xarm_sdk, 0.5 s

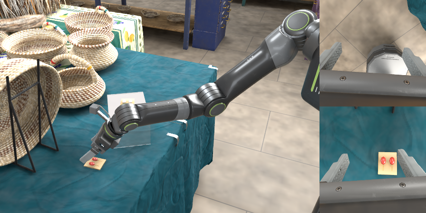R 776 -342 964, 56 -36 -74, -54 -84 0, 88. L 641 235 953, 0 0 -100, 0 -100 0, 110. Camera 852 461 1673, -31 -76 -57, -93 37 1
right.set_servo_cartesian([776.1, -341.6, 964.1, 179.8, -42.0, -32.7])
right.set_gripper_position(680)
left.set_servo_cartesian([641.3, 234.7, 952.5, -179.9, 0.1, 0.0])
left.set_gripper_position(850)

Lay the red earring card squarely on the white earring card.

right.set_servo_cartesian([756.5, -359.9, 919.4, 180.1, -30.8, -37.1])
right.set_gripper_position(587)
left.set_servo_cartesian([641.3, 234.8, 952.6, -179.9, 0.1, 0.0])
